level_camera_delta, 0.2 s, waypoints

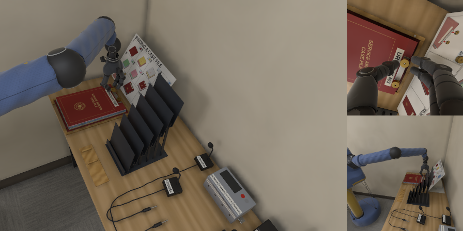R -168 946 1025, 0 100 0, 64 0 77, 28, tips 0 -26 176, 15 24 178, -15 24 178. Base. Camera 1014, 13 73 67, 98 -18 0

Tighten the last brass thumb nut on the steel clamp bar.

R500503499500452500499t500500500i500500500m500500500
